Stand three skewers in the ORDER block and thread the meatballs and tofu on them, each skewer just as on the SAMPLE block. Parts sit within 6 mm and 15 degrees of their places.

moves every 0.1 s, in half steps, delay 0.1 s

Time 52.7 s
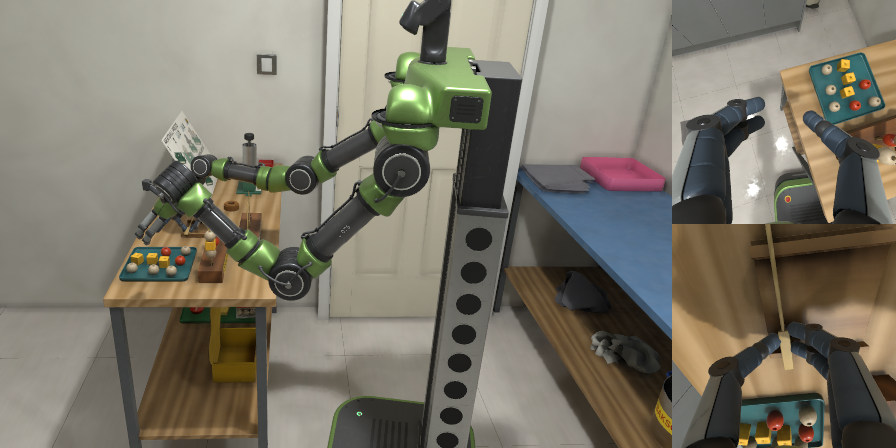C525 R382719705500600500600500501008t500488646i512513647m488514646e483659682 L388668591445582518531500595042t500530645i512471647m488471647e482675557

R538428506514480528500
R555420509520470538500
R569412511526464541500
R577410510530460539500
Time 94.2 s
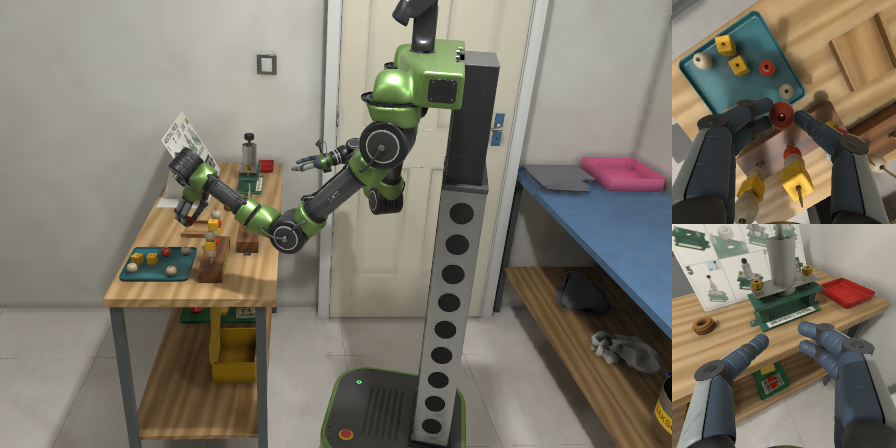C525 R470695803412534532534500594032t500474646i512524647m488524647e551693721 L398685663470594518552501586022t500519645i512480646m488480647e478673614

L562426593502460500500
L567446602500458500500
L570464606500456500500
L572480609500454500500
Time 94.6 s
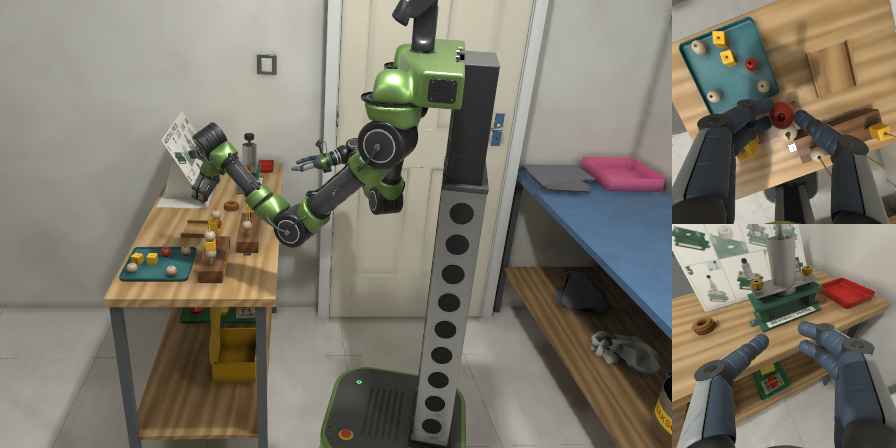C525 R470695803412534532534500594032t500474646i512524647m488524647e551693721 L407674679466594511531500595022t500519645i512480646m488480647e482673624

L572490607502454500500
L567496600502458502500
L559498588502462502500
L546498568502470502500
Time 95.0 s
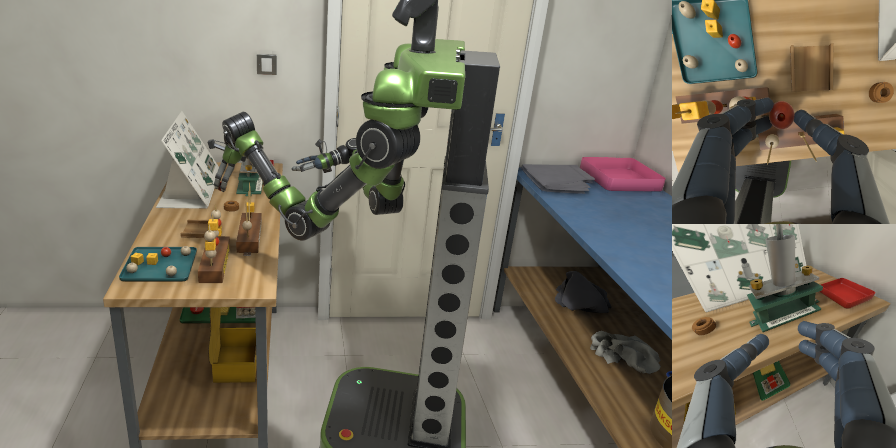C525 R470696803412534532534500594032t500474646i512524647m488524647e551693721 L417672694465594503509500600022t500519645i512480646m488480647e488673631

L535498548502478500500
L520498527
hold
hold
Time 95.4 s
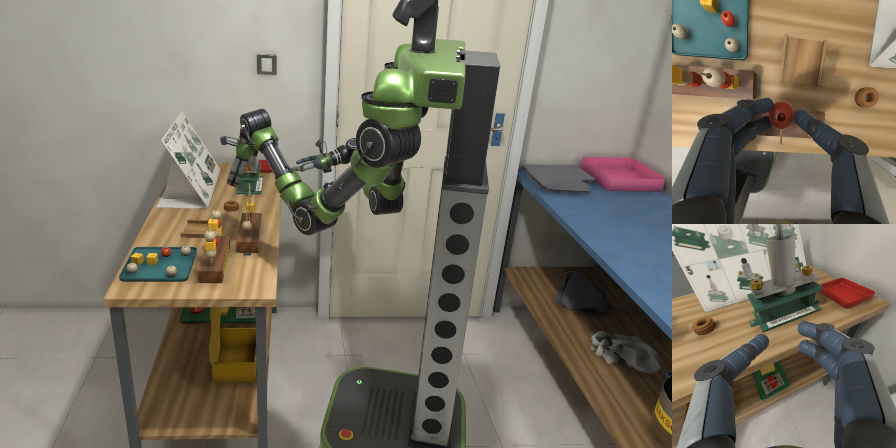C525 R470696803412534532534500594032t500474646i512524647m488524647e551693721 L424672704465593498495500600022t500519645i512480646m488480647e493672638

hold
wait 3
L518498499
L536498500
L559500499
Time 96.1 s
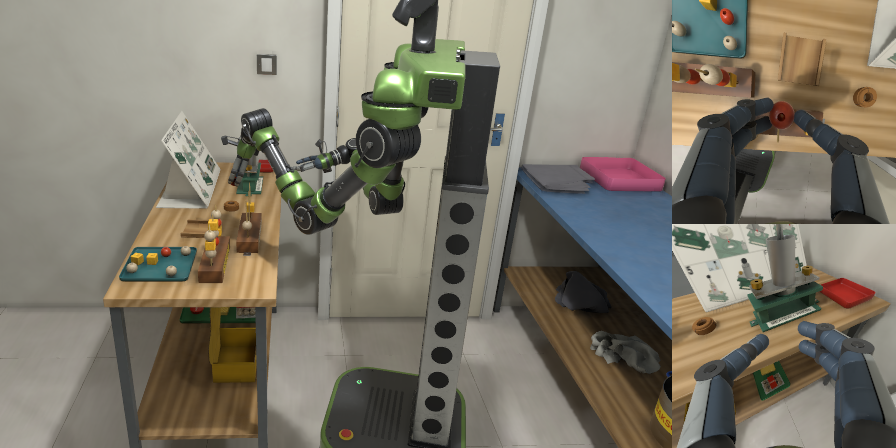C525 R470696803412534532534500594032t500474646i512524647m488524647e551693721 L425672704465594498494500600022t500519645i512480646m488480647e494673637

L567502500
L557512499
L538520500
L518526499
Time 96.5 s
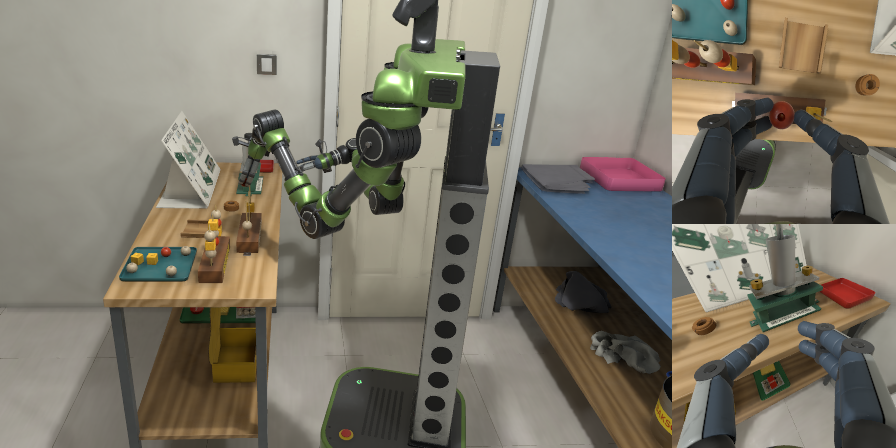C525 R470695803412534532534500594032t500474646i512524647m488524647e551693721 L435673705464593499495499600022t500519645i512480646m488480647e499676636

L508530499
L502532498
L503536496
L503546496
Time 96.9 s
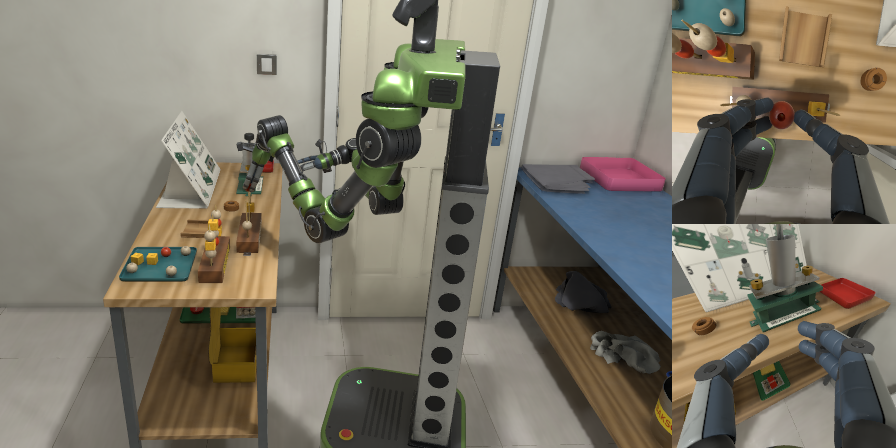C525 R470696803412534532534500594032t500474646i512524647m488524647e551693721 L436679705465594498494500600022t500519645i512480646m488480647e501679634

L500556498
L500568498
L500572498
L503578496
